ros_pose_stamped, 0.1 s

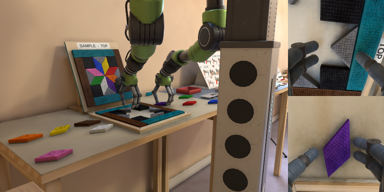R 366 -404 15, 0 0 -100, -100 9 0, 52, tips 0 -35 145, 12 34 146, -12 34 147. L 422 -173 43, 0 0 -100, 98 -22 -1, 56, tips 0 39 145, 12 -34 147, -12 -34 147. Base. Camera -226 751 303, 51 -84 -20, -85 -52 0
right_pose: {position: {x: 0.3660, y: -0.4036, z: 0.0146}, orientation: {x: -0.673, y: 0.740, z: -0.001, w: 0.001}}
right_gripper: {position: 0.0520}
right_thumb: {thumb_x: 0.0000, thumb_y: -0.0352, thumb_z: 0.1453}
right_index: {index_x: 0.0115, index_y: 0.0338, index_z: 0.1465}
right_middle: {middle_x: -0.0115, middle_y: 0.0341, middle_z: 0.1465}
left_pose: {position: {x: 0.4218, y: -0.1728, z: 0.0427}, orientation: {x: -0.780, y: -0.626, z: 0.001, w: 0.003}}
left_gripper: {position: 0.0560}
left_thumb: {thumb_x: 0.0000, thumb_y: 0.0391, thumb_z: 0.1453}
left_index: {index_x: 0.0115, index_y: -0.0341, index_z: 0.1470}
left_middle: {middle_x: -0.0115, middle_y: -0.0340, middle_z: 0.1465}
base: {forward: 0.0000, left: 0.0000, turn_left: 0.000}

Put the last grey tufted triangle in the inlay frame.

right_pose: {position: {x: 0.3656, y: -0.4034, z: 0.0148}, orientation: {x: -0.673, y: 0.740, z: -0.001, w: 0.001}}
right_gripper: {position: 0.0525}
right_thumb: {thumb_x: 0.0000, thumb_y: -0.0354, thumb_z: 0.1461}
right_index: {index_x: 0.0115, index_y: 0.0337, index_z: 0.1464}
right_middle: {middle_x: -0.0115, middle_y: 0.0337, middle_z: 0.1465}
left_pose: {position: {x: 0.3751, y: -0.1648, z: 0.0396}, orientation: {x: -0.780, y: -0.626, z: 0.001, w: 0.004}}
left_gripper: {position: 0.0523}
left_thumb: {thumb_x: 0.0000, thumb_y: 0.0355, thumb_z: 0.1453}
left_index: {index_x: 0.0115, index_y: -0.0344, index_z: 0.1471}
left_middle: {middle_x: -0.0115, middle_y: -0.0346, middle_z: 0.1465}
base: {forward: 0.0001, left: -0.0001, turn_left: 0.000}
